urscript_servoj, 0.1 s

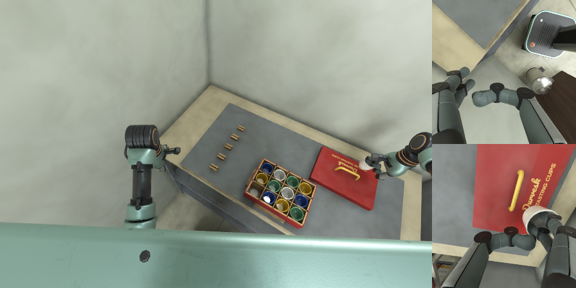R joints 9 52 63 52 -82 -6, 412 -627 994, 1 0 -100, 96 -26 0, 15, tips 0 27 100, 12 68 146, -12 49 146. L joints -3 -7 119 -7 -112 7, 398 213 1040, 7 0 -100, -98 -18 -7, 19, tips 0 -26 100, 12 -66 146, -12 -59 147. Torso joints 931. Base. Camera 118 -1 1678, 52 2 -85, 4 -100 0
servoj([0.1626, 0.9075, 1.0953, 0.9035, -1.4317, -0.1068]) # right
rq_move(225) # right
set_thumb([0.000, 0.027, 0.100]) # right
set_index([0.012, 0.068, 0.146]) # right
set_middle([-0.012, 0.049, 0.146]) # right
servoj([-0.0472, -0.1141, 2.0766, -0.1197, -1.9526, 0.1216]) # left
rq_move(216) # left
set_thumb([0.000, -0.026, 0.100]) # left
set_index([0.012, -0.066, 0.146]) # left
set_middle([-0.012, -0.059, 0.147]) # left
set_torso([0.931])
set_base([0.000, 0.000, 0.0000])

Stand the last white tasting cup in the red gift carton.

servoj([0.1825, 0.8936, 1.0832, 0.8844, -1.4388, -0.1110]) # right
set_index([0.012, 0.075, 0.144]) # right
set_middle([-0.012, 0.042, 0.146]) # right
servoj([-0.0339, -0.1053, 2.0577, -0.1098, -1.9504, 0.1283]) # left
rq_move(215) # left
set_thumb([0.000, -0.025, 0.099]) # left
set_index([0.012, -0.065, 0.146]) # left
set_base([-0.001, 0.000, -0.0001])
